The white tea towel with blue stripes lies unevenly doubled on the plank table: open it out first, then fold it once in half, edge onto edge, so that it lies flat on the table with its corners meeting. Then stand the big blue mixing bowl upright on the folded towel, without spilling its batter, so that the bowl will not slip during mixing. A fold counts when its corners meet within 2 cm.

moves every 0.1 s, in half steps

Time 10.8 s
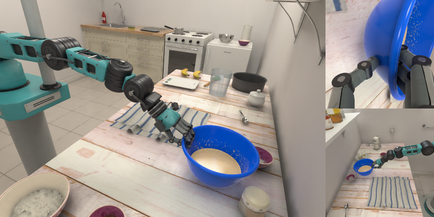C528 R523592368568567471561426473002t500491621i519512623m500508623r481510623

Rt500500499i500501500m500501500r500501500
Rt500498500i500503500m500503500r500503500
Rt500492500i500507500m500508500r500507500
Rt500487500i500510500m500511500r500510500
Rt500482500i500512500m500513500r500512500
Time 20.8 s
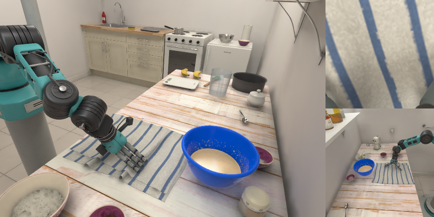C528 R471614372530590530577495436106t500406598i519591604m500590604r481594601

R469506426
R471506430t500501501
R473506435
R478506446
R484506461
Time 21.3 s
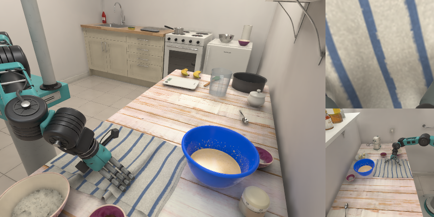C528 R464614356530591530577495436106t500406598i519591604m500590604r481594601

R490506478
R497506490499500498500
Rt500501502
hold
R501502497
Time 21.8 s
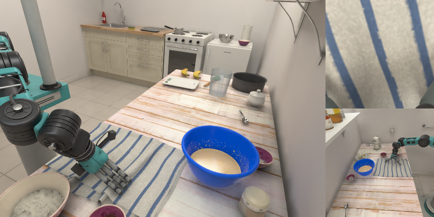C528 R462614355530591530577496436106t500407599i519591604m500590604r481594601

R499484498r500499501
R494462501499502498500
R486446507496512502500t500499499
R477448513496520506500t500499499r500501499
R472460516495526509500
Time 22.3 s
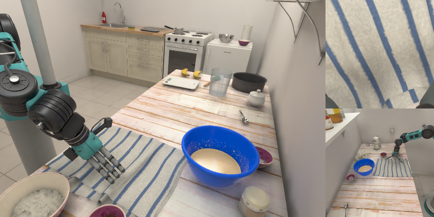C528 R458603356531592525569497428106t500408600i519591604m500591604r481591603

R472474516496532511500
R474478519497534512500
R473480517495534513500r500501499
R475480517495532513500
R473478517497532512500
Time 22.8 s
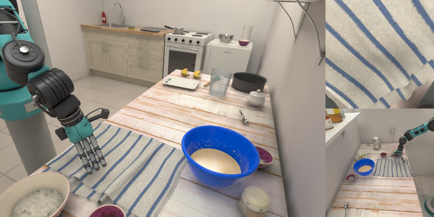C528 R451597361526596513543500410106t500407599i519591603m500591604r481593601

R472480516497534512500
R475480517495534513500
R475480517495532513500
R475480517497532512500
R473486513499534512500
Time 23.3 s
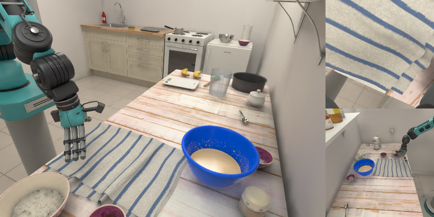C528 R443591366517599503512501401106t500407599i519591603m500591604r481593601

R472492507499534512500
R470500503501534511500
R469504500504534509500
R468506498505534511500
R468508498505534511500
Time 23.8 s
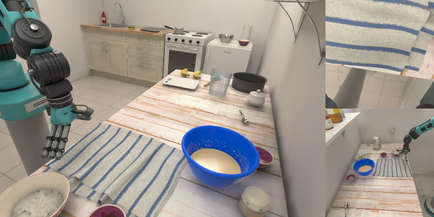C528 R434592366507600501479503402106t500407599i519591603m500591604r481593601

R471508499505532511500
R468506498503534512500
R468506498503534510500
R470506497504532509500
R472506498504528509500
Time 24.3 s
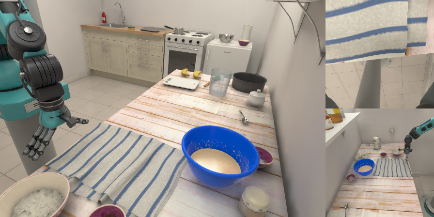C528 R425594366498600505449503414106t500407599i519592603m500591604r481593601

R477504498503524507500
R481504498503520505500
R488504499502514504500
R494502501501508502500
hold
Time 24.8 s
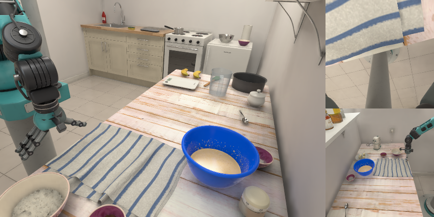C528 R422594366496600507437503422106t500407599i519592603m500591604r481593601

hold
hold
Rt500518516i500489510m500490509r500487512
Rt500523520i500484514m500484514r500484514
Rt500526519i500484514m500487512r500484514
Rt500516511i500490508m500488509r500483512
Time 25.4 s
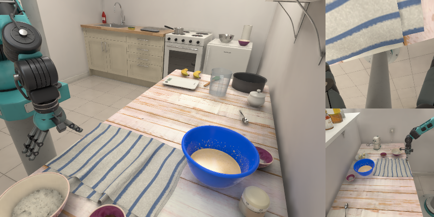C528 R422594366496600507438503422106t500428617i519576617m500577616r481579614

Rt500524511i500495503m500486508r500483509
Rt500531510i500496502r500488506
Rt500531509i500499500r500491503
Rt500532506i500503498m500501500r500495502
Rt500524502m500504498
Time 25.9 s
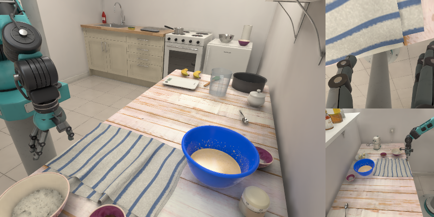C528 R422594366496600507438503422084t500462629i519569621m500562625r481563622

Rt500517501
Rt500512499m500503498
Rt500510498i500503498
Rt500494498i500504497m500508496
Rt500485497i500503498m500508496
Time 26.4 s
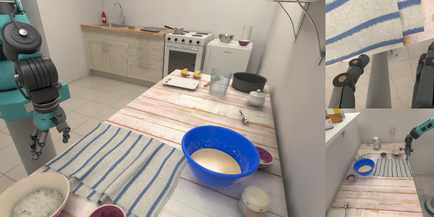C528 R422594366496600507438503422074t500475628i519570621m500564624r481561623

Rt500495498m500503498
Rt500515497m500498501
Rt500521496m500495502
Rt500520496m500493503
Rt500513495m500495502
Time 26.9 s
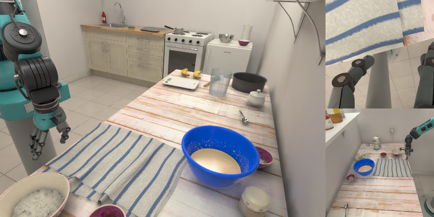C528 R422594366496600507438503422060t500487624i519570621m500562625r481561623

Rt500509496m500495502
Rm500496501
Rm500496501
Rt500501499m500497500
Rm500496500
Rt500499500m500495500
Rt500499501i500504498m500505497
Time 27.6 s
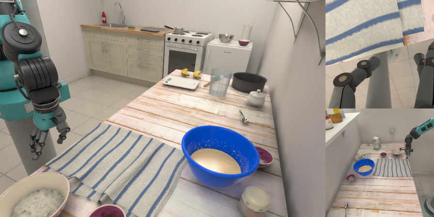C528 R422594366496600507438503422046t500493621i519570621m500553626r481561623

Ri500503498m500494500
Rm500492501
Ri500498501m500489502
Ri500495502m500490500
hold
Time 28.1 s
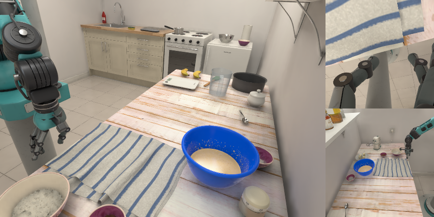C528 R422594366496600507438503422038t500492622i519570620m500545627r481561623

Ri500495502m500494499
Ri500494502m500494499
Rm500494499
Ri500496501m500494498
Rm500494498
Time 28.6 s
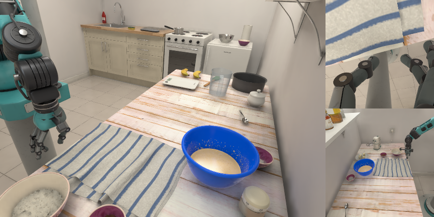C528 R422594366496600507438503422028t500492622i519562623m500534625r481561623

hold
hold
R499522498501500502500
R499546498502500504500
R500556500502500504500
R500554500502498504500
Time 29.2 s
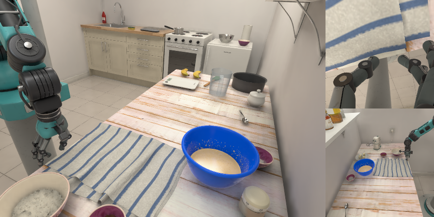C528 R422602366494599508437502422025t500492622i519562623m500531623r481561623

R500546500
R500532500
R500516500
hold
hold
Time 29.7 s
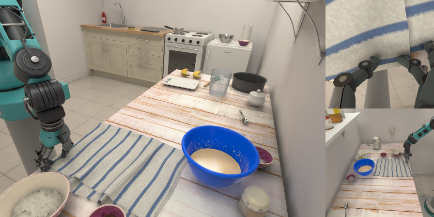C528 R422609366492599507438501421024t500492622i519563622m500531623r481561623

R500508500503502496500
R500506500504502494500
hold
R498506501503500496500
hold
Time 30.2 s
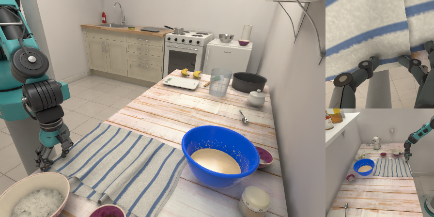C528 R422609366495600508437503422024t500492622i519563622m500531623r481561623

hold
R498506501501500497500
R498506501502500495500
R497506499502500495500
hold
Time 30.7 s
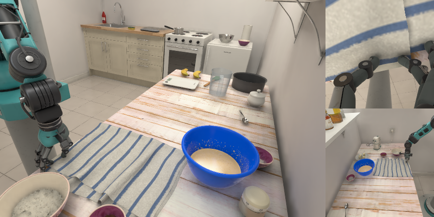C528 R422609366497600507437503422024t500492622i519563622m500531623r481561623

hold
Rm500493500
Rm500491502
Rm500482496
Rm500482495
Rm500482495
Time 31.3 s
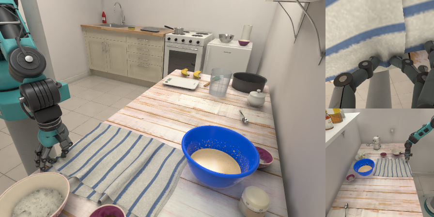C528 R422609365498600506437504422010t500492622i519563622m500517621r481561623

Rm500484494
Rm500486494
Rm500486494
R498506501m500487494
hold
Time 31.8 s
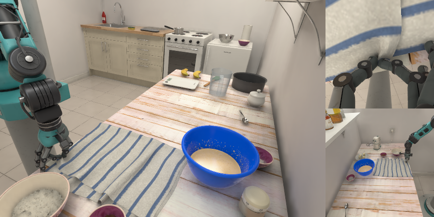C528 R422609365498600506437504422000t500491622i519563622m500504617r481561623

hold
hold
R501484506
R505460511502500499500
R510440515500500496500
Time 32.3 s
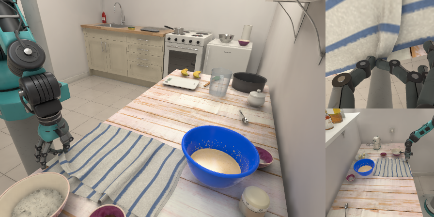C528 R422603367498600507438504422000t500488623i519562623m500501617r481561623

R514426520497500495500
R516420528498500496500
R519420535500498496500
R520422541502500495500
R522426550505500496500
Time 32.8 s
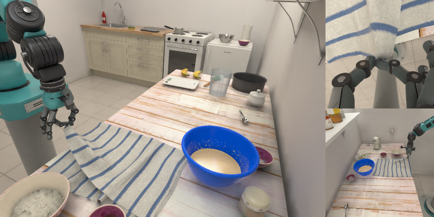C528 R428581376503600506438507422000t500488623i519562623m500501616r481561623

R521432552505500497500
R521436548505500497500
R517444541505500497500
R514456533
R509476518502500499500
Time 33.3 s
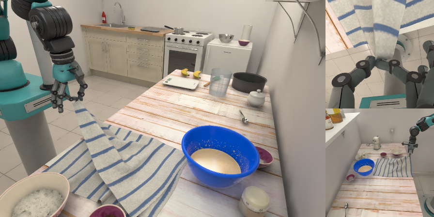C528 R433566388506599510438511422000t500488623i519562623m500501616r481561623

hold
hold
hold
hold
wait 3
R508494521504500498500
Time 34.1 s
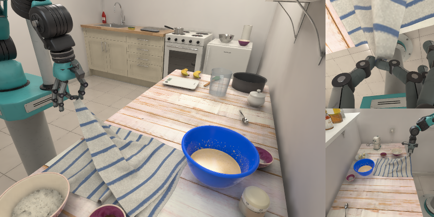C528 R433566388506599510438511422000t500488623i519562623m500501616r481561623

R516486543508500494500
R522480560512500492500
R527478569514500491500
R529476575514500491500
R531474578515500490500
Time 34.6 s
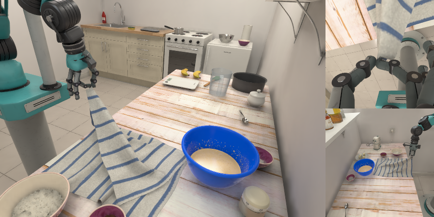C528 R440561404513597520439524424000t500488623i519562623m500501616r481561623

R532478580518500487500
R534486584520500486500
R532502580523500484500
R529516575529500482500
R528522571531500481500
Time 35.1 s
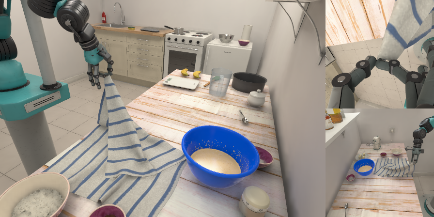C528 R449559427526588539444547431000t500488623i519562623m500501616r481561623

R529526570531500481500
R528528568529500482500
R528534571531500481500
R524544568529500482500
R523556567527500483500
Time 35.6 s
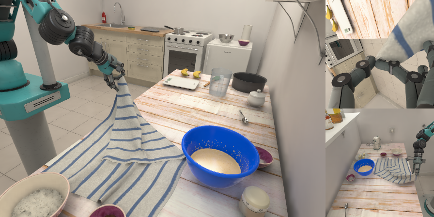C528 R457568447540568561455573448000t500488623i519562623m500500616r481561623

R522560565525500483500
R519564562525500483500
R517568558523500484500
R517570554523500487500
R514566547519500489500
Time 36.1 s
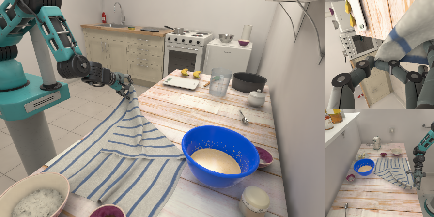C528 R463586464549546574467589467000t500488623i519562623m500500616r481561623

R509558538514500491500
R508546530510500493500
R504534522508500494500
R503518512
hold
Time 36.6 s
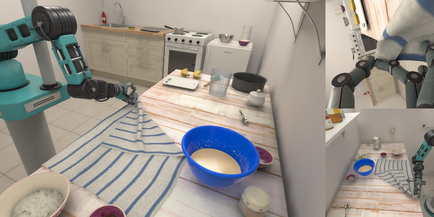C528 R466596471552536578473593475000t500487623i519558624m500500616r481561623

R500502500
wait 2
Rm500505505
Rm500517507
hold
Rm500517505
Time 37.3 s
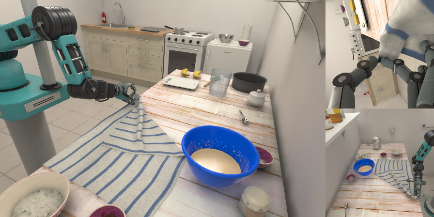C528 R466596471552536578473593475006t500490622i519558624m500511622r481561623

Rm500516502
Rm500515501
Rm500514500
Rm500514500
hold
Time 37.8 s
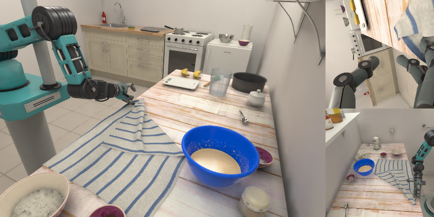C528 R466596471552536578473593475025t500492622i519558624m500531624r481561623

hold
hold
Rm500501499
R497498499
R487484495
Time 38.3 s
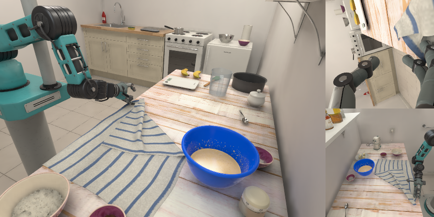C528 R465596471552536578473593475031t500492622i519559624m500537623r481561623

R473464491
R465450477495500504500
R461446465490502511500
R470452452484502517500
R482466444479502521500
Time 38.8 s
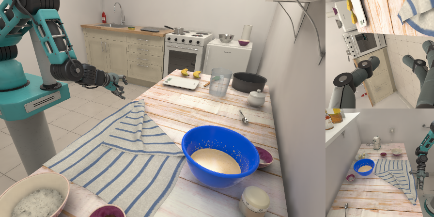C528 R456584462549547573464587467031t500492622i519561623m500538623r481561623

R488470437476504523500
R488472439474506524500
R488472439475506526500
R489474441476504525500
R493480439476506523500
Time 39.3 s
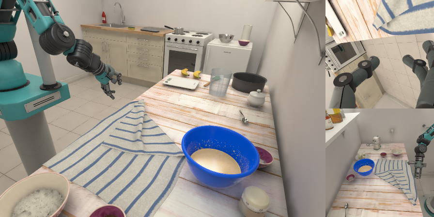C528 R452577444538573557444567452031t500492622i519561623m500538623r481561623

R498492441476508523500
R502502444476510523500
R507510446476512523500
R509514445477514522500
R509516445477514522500
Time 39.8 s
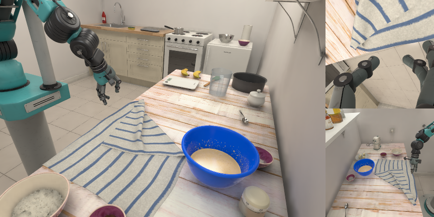C528 R453579428525590536426541447031t500492622i519561623m500538623r481561623

R508516443476514523500
R508516443477514522500
R510520438477514522500
R511526430479512521500
R510534424485512519500
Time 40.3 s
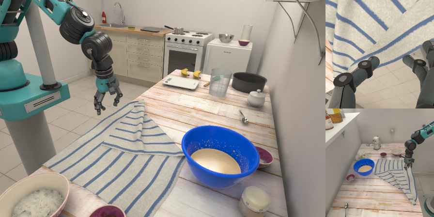C528 R455585410508599514414514452031t500492622i519561623m500538623r481561623

R510538420490512516500
R510536429494508512500
R508532438495506509500
R506524453495506507500
R503518465496506506500
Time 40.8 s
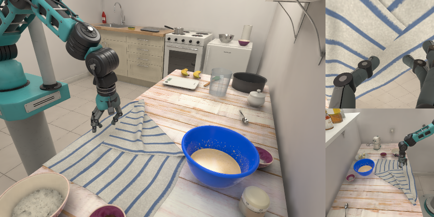C528 R457593393498600509409502458031t500492622i519561623m500538623r481561623

R502510481
hold
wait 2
Rm500493500
R500500500
hold
